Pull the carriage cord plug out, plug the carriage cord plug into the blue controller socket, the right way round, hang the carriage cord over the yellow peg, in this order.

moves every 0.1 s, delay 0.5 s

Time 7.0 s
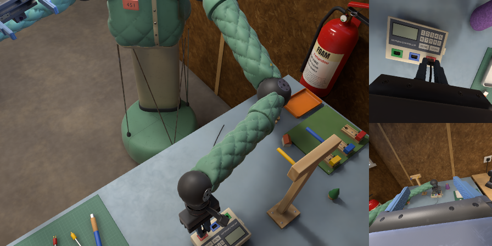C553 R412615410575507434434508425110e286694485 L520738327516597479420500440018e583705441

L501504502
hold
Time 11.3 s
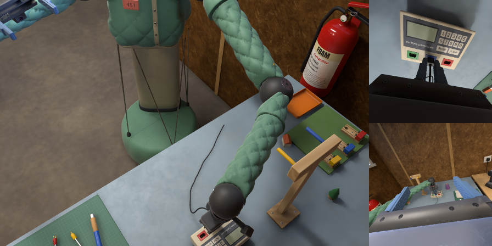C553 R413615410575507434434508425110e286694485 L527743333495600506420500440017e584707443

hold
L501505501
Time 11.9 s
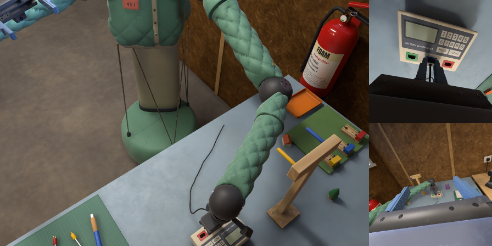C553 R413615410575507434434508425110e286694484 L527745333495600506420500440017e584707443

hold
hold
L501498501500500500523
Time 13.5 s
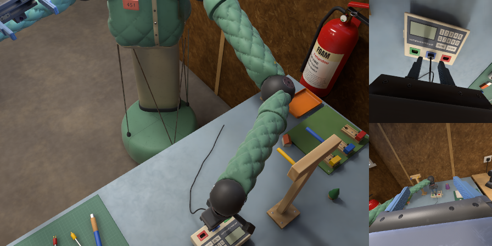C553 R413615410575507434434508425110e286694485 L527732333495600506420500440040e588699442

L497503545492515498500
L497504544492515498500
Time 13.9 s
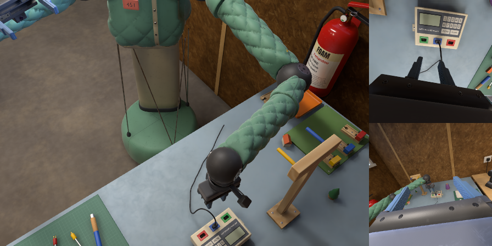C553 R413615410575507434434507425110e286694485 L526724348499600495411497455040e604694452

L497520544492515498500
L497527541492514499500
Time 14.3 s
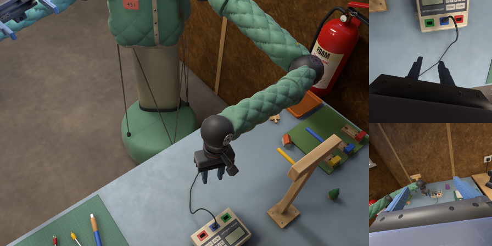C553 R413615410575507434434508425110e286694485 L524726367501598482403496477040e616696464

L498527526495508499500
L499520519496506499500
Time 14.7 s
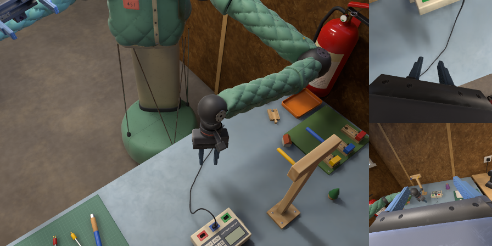C553 R413615410575507434434508425110e286694485 L522736386498595469400498499032e626700478

L500500502
hold
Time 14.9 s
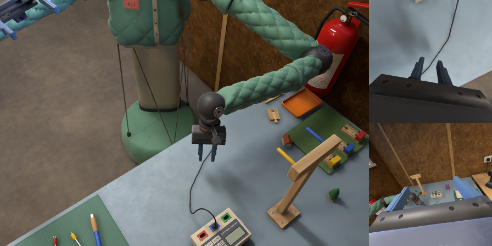C553 R413615410575507434434508425110e286694485 L522743392497594465400499506032e628702482

hold
hold
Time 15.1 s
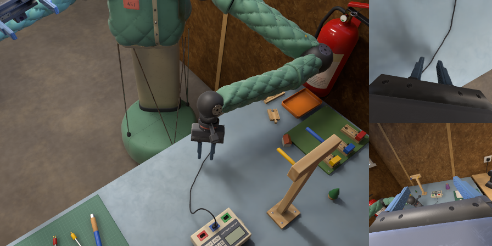C553 R413615410575507434434508425110e286694485 L521747395496593463401500510032e629703484

hold
hold
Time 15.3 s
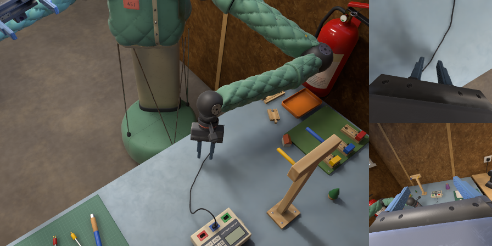C553 R413615410575507434434508425110e286694485 L521747396496593463401500511032e629703484

L499498501
hold
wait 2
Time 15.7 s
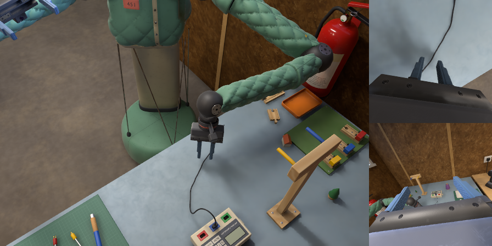C553 R413615410575507434434508425110e286694485 L521747396496593463401500511032e629703484

L501505500500500501494
L501511500499500501490
L502515500e498505500
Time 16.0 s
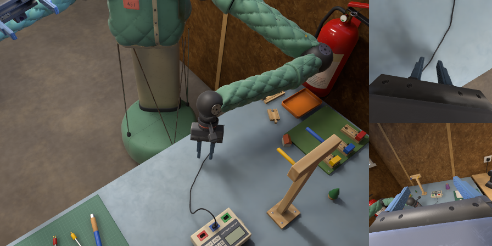C553 R413615410575507434434508425110e286694485 L521747396496593463401500511032e629703484

L501515500e498504499
L501513501
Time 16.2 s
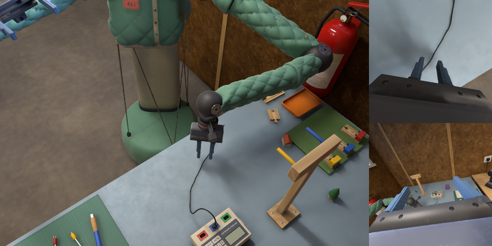C553 R413615410575507434434508425110e286694485 L521747396496593463401500511032e629703484

L500508502
L500503501
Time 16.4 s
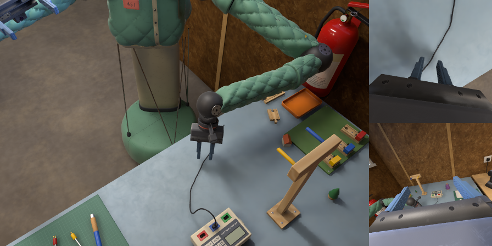C553 R413615410575507434434508425110e286694485 L521750396496593463401500511029e629704485

L500500501
hold
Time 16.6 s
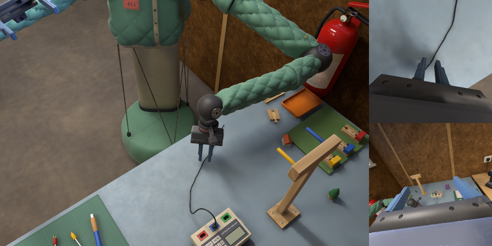C553 R413615410575507434434508425110e286694485 L521752395496593462401500511022e629704485

L500499501500500500478
hold
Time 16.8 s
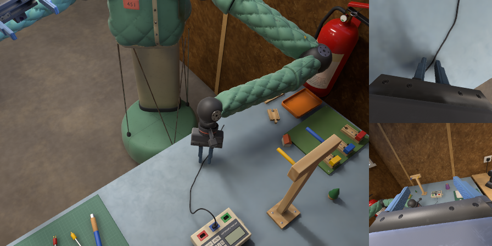C553 R413615410575507434434508425110e286694485 L521756396495593462401500511022e629705486

hold
hold
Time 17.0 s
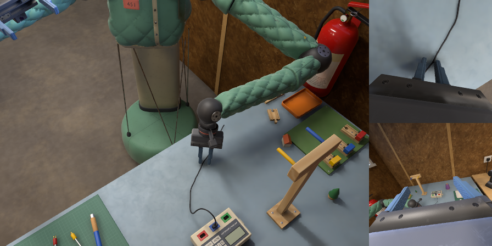C553 R413615410575507434434508425110e286694485 L521756396495593462401500511022e629706486

hold
hold
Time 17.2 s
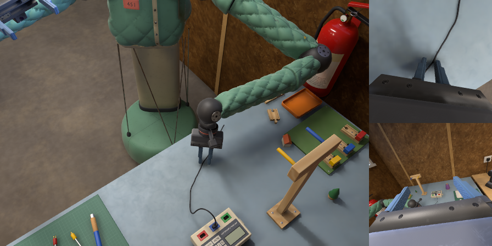C553 R413615410575507434434508425110e286694485 L521756396495593462401500511022e629706486

L501489501
L502477499
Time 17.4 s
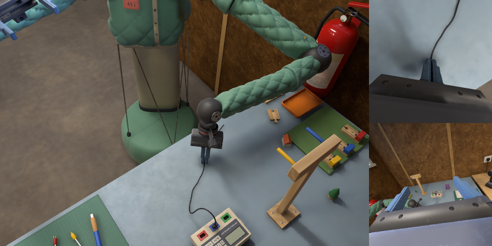C553 R413615410575507434434508425110e286694485 L521756396495593462401500511003e629706486

L505464495500502500500
L508455491499504500500
L511450487499505501500
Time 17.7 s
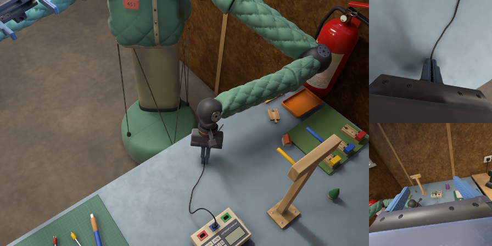C553 R413615410575507434434508425110e286694485 L521756396495593462401500511003e629706486

L513448484499506501500
L515449483499507501500e503478495
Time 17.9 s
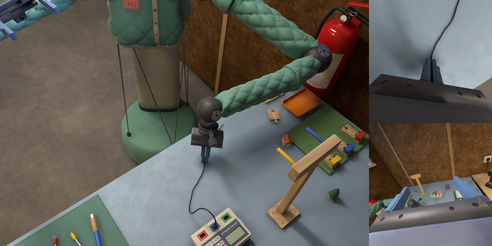C553 R413615410575507434434508425110e286694485 L521753395495592462401500511003e629705486

L515450483498507501500e503479496
L515447483498507501500e500482494
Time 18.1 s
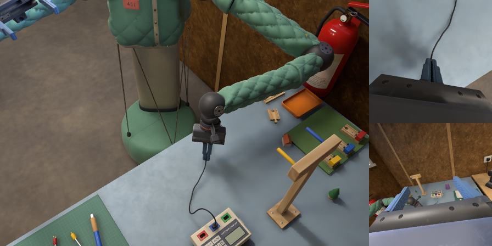C553 R413615410575507434434508425110e286694485 L523745394495592462401500513003e630702485

L514448484498506500500e498485492
L514448483498506500500e498483491
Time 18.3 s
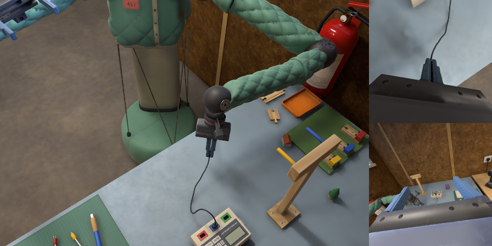C553 R413615410575507434434508425110e286694485 L525734391493592462401499517003e631698485

L513450483499507501500
L514447483499507501500
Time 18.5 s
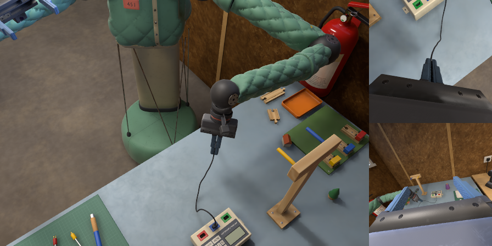C553 R413615410575507434434508425110e286694485 L529723387490592461403499522003e633693484

L514448484498507501500
L515449484498507501500
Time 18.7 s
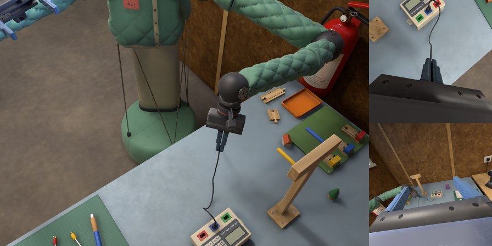C553 R413615410575507434434508425110e286694485 L532712383488591461404499528003e633689484

L517450483498507500500
L521452483498510501500
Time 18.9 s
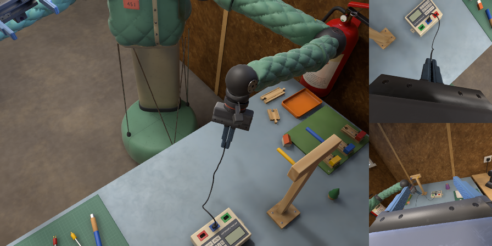C553 R413615410575507434434508425110e286694485 L535699378485591460406499533003e634683482

L526458485497513501500
L531470489496515501500
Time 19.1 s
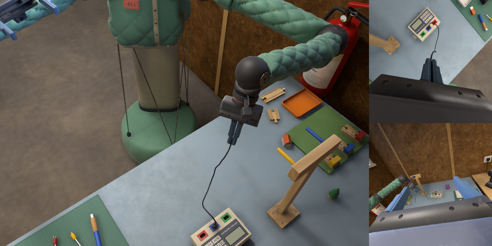C553 R413615410575507434434508425110e286694485 L538690375483590461407498537003e633681482

L530485494496515501500
L525492496497512502500
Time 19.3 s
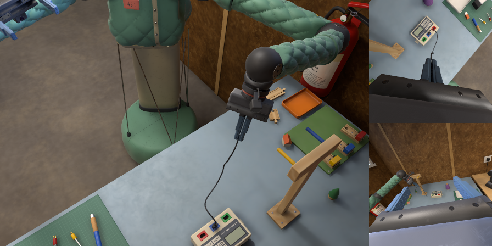C553 R413615410575507434434507425110e286694485 L542677371479589460410499543002e632676479

L516496498498508501500
L508497499499504500500
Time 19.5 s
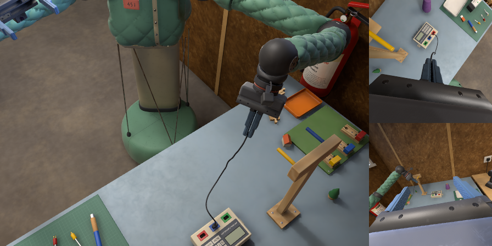C553 R413615410575507434434508425110e286694485 L548668367475589461415499552002e632673479

hold
hold
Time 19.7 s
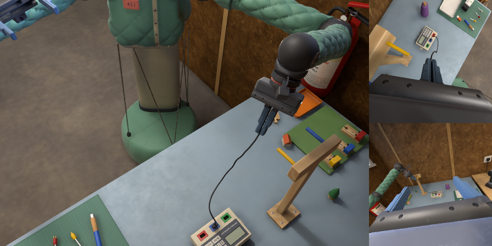C553 R413615410575507434434508425110e286694485 L555664365470587462421500562002e634673481

L498498502500500500500
L500498501
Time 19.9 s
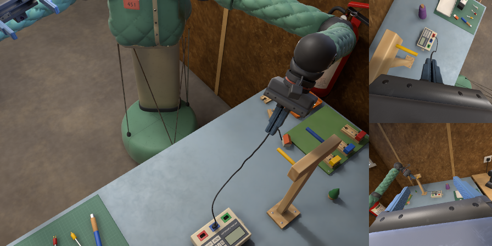C553 R413615410575507434434507425110e286694485 L559664365466586463426500567002e635673482

L505498494
L510498485
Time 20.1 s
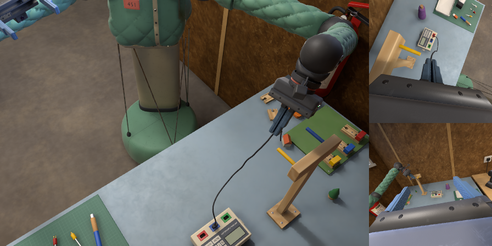C553 R413615410575507434434507425110e286694485 L560664364466586463426500568002e635673482

L515498477
L518498474
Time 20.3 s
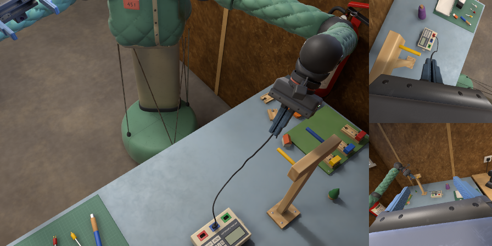C553 R413615410575507434434508425110e286694485 L559664364466586463426500568002e635673482

L518501478500501499500
L517505486
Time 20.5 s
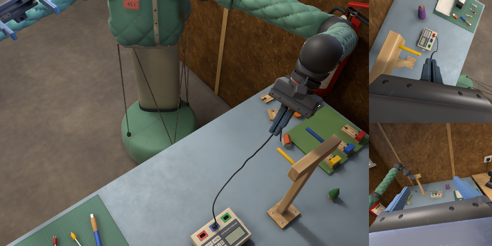C553 R413615410575507434434507425110e286694485 L560663363466586463426500568002e635673482

L514508496
L509508503
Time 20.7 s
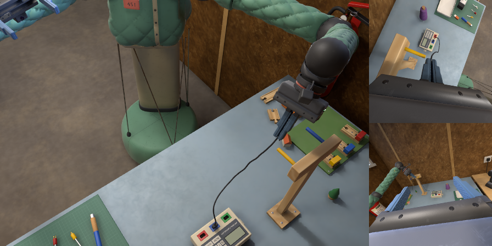C553 R413615410575507434434507425110e286694485 L563663360465586463427500568002e634673481

L504504505
L501501503e498499497
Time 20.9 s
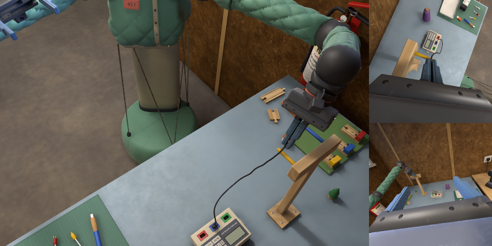C553 R413615410575507434434508425110e286694485 L568664353465587464427499568002e631673477

hold
hold
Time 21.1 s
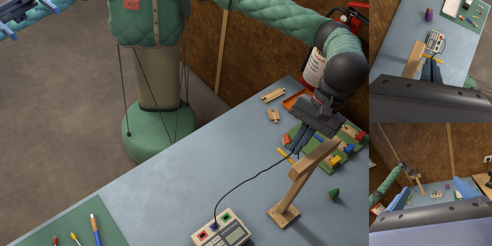C553 R413615410575507434434508425110e286694485 L571666351466587464427500569002e632674478

hold
hold
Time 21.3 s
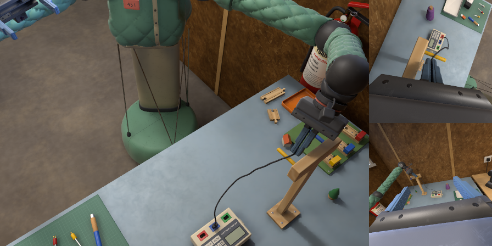C553 R413615410575507434434507425110e286694485 L572667352466587463427500569002e633674479

hold
L499498502
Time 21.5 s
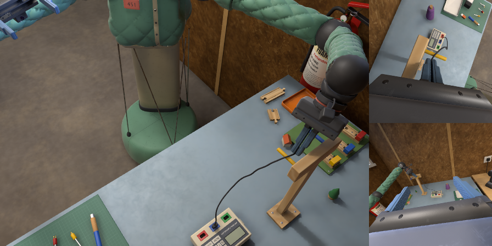C553 R413615410575507434434507425110e286694485 L572667352466587464427500569002e633673479

hold
hold
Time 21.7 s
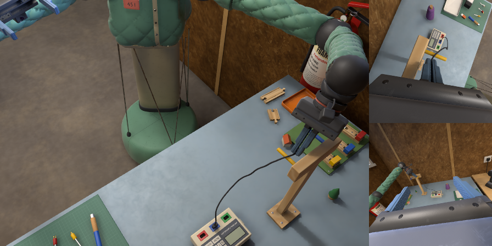C553 R413615410575507434434508425110e286694485 L572668352466587464427500569002e633673479

hold
hold
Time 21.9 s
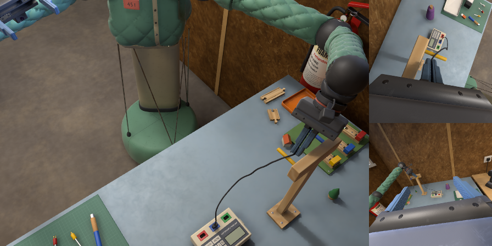C553 R413615410575507434434507425110e286694485 L572668352466587464427500569002e633673479

L499498502500500500511
hold
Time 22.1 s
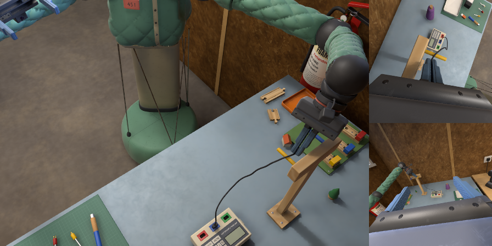C553 R413615410575507434434507425110e286694485 L572668352466587464427500568002e633673479

hold
hold
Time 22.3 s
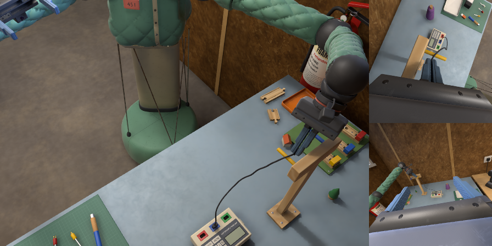C553 R413615410575507434434507425110e286694485 L572668352466587464427500568002e633673479

L500496501
L500489501
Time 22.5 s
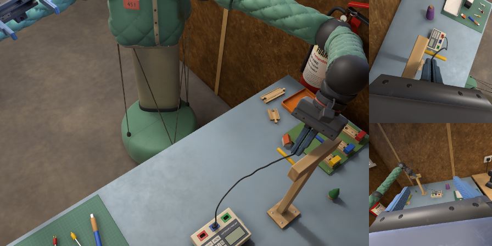C553 R413615410575507434434507425110e286694485 L572668352466587464427500568002e633673479

L499480502500500500503
L496469502
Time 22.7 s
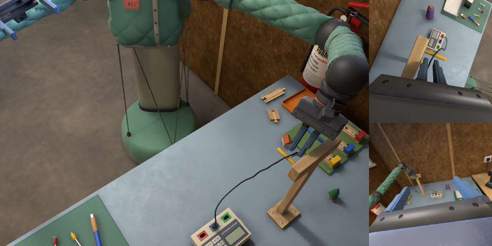C553 R413615410575507434434507425110e286694485 L572668353466587464427500568013e633673480

L490463504500500500524
L477466507
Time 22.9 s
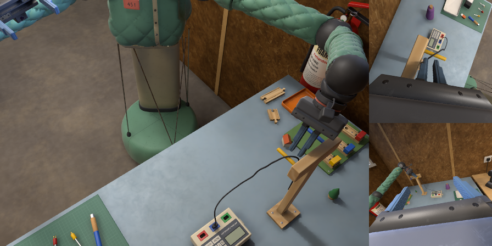C553 R413615410575507434434507425110e286694485 L572668353466587464427500568013e633673480

L467473509500500500524
L465478510
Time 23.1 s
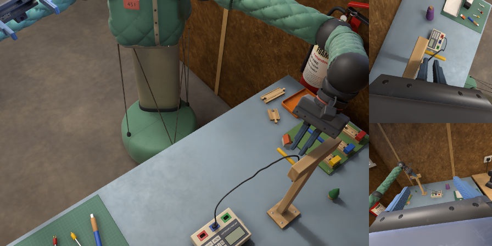C553 R413615410575507434434507425110e286694485 L572664353466587464427500569016e632672478

L469482509499500500509
L477488507
